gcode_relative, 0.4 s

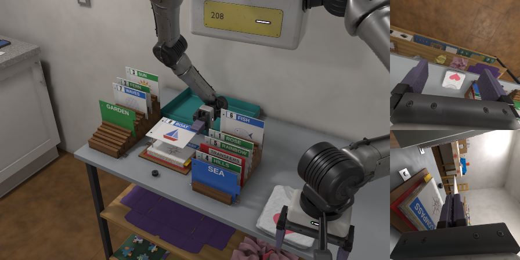R -80 -201 109, 99 -12 -10, 10 -1 99, 2. L 536 289 387, 0 0 -100, 0 -100 0, 94. Base. Camera 1016 275 943, -75 -33 -57, -40 92 0

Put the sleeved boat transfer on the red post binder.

T1 G91 G1 X1.6 Y2.2 Z-14.8 A0.1 B-1.1 C0.0 S0.1
